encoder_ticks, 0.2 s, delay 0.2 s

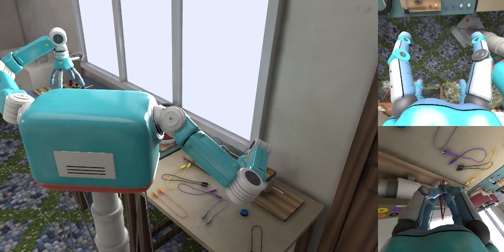R joints -44 50 32 112 85 -70 -57, 195 -544 153, 35 29 -89, 70 55 46, 2, tips 0 -3 120, 6 0 123, 0 13 120, -13 0 120. L joints 78 62 -41 108 -77 115 -24, 406 259 474, 1 0 -100, 0 -100 0, 126, tips 0 73 123, 73 0 123, 0 -73 123, -73 0 123. Torso joints 570. Base. Camera -930 -368 1046, 86 4 -50, 5 -100 2
1543,2621,2407,3321,3015,1251,1401,2,0,-3,120,6,0,123,0,13,120,-13,0,120,2939,2756,1577,3278,1176,3358,1775,126,0,73,123,73,0,123,0,-73,123,-73,0,123,570,0,0,2048

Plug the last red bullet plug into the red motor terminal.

1579,2580,2492,3226,3022,1366,1036,0,0,17,104,-28,0,90,0,-15,98,15,0,98,2939,2755,1577,3277,1175,3358,1774,126,0,73,123,73,0,123,0,-73,123,-73,0,123,570,0,0,2048
